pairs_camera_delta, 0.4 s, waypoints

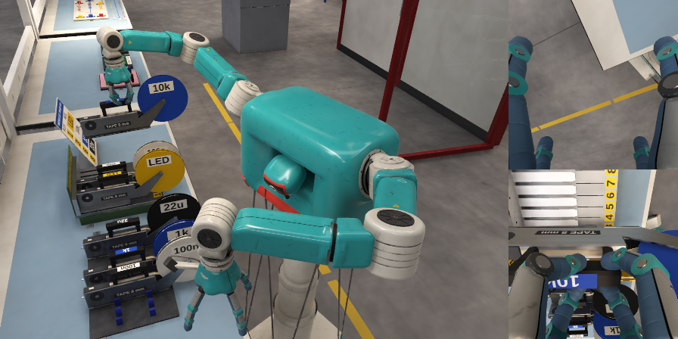R -456 -239 1403, 1 82 58, 90 24 -36, 22, tips 0 -18 122, 19 0 123, 0 17 122, -18 0 123. L -69 268 801, -2 82 57, -64 -45 62, 126, tips 0 73 123, 73 0 123, 0 -73 123, -73 0 123. Base. Camera 1848, 2 -82 -57

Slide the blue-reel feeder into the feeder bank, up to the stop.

R: position x=+35 y=+28 z=+83 rotation rx=+0.2 ry=-0.1 rz=+0.1 grip=-15 thumb thumb_x=+0 thumb_y=+24 thumb_z=-16 index index_x=-34 index_y=-1 index_z=-26 middle middle_x=-1 middle_y=-33 middle_z=-25 ring ring_x=+35 ring_y=-1 ring_z=-26 | L: position x=+1 y=+0 z=+0 rotation rx=+0.0 ry=-0.1 rz=+0.1 | base forward=+0 left=+0 turn_left=+0.0
